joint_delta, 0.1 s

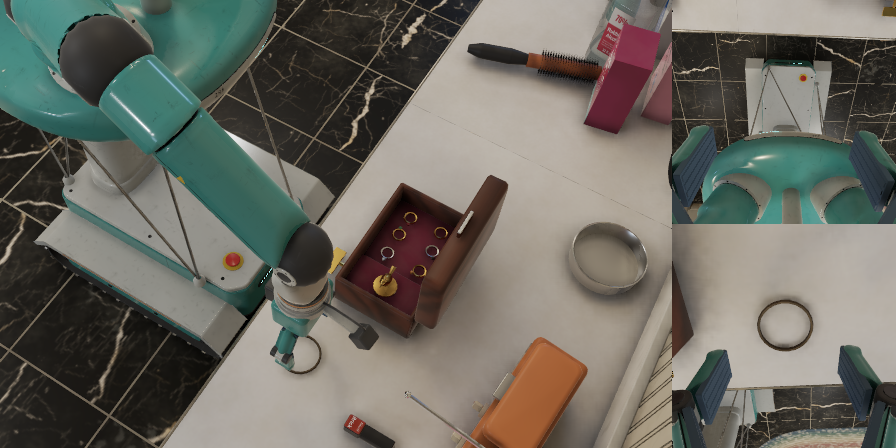R joints 15 48 78 -25 51 1, 567 -347 83, 0 0 -100, -1 -100 0, 80. L joints -35 25 79 -16 88 37, 438 35 401, 0 0 -100, 0 -100 0, 96. Torso joints 507. Camera 795 -694 1091, -24 44 -86, 86 52 3

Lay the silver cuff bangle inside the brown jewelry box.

R508512506491479505500
